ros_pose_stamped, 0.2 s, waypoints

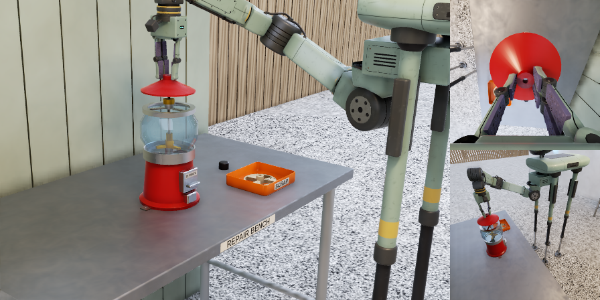R 718 229 364, 0 2 -100, 99 11 0, 27. Base. Camera -368 1381 645, 58 -76 -30, -79 -62 2
pose: {position: {x: 0.7176, y: 0.2288, z: 0.3644}, orientation: {x: -0.666, y: -0.746, z: -0.007, w: 0.005}}
gripper: {position: 0.0272}
base: {forward: 0.0000, left: 0.0000, turn_left: 0.000}

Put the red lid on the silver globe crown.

pose: {position: {x: 0.7176, y: 0.2288, z: 0.3564}, orientation: {x: -0.666, y: -0.746, z: -0.003, w: 0.001}}
gripper: {position: 0.0002}
base: {forward: 0.0004, left: 0.0005, turn_left: 0.000}
